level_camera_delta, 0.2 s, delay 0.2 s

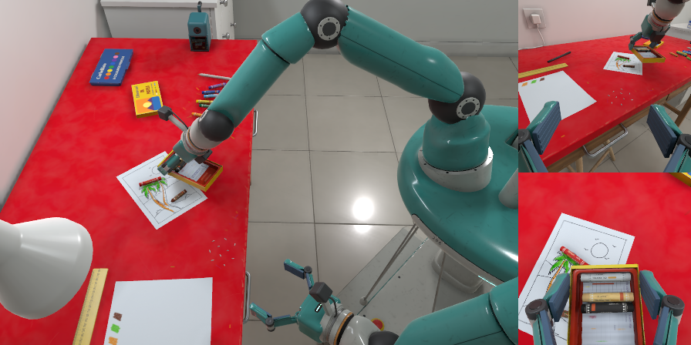R -214 773 698, -55 78 30, 48 0 88, 78. L 19 729 339, -79 18 59, 60 0 80, 96. Camera 843, 0 76 64, 100 0 0

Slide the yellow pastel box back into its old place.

R474502584501495500493 L500500500500500500500
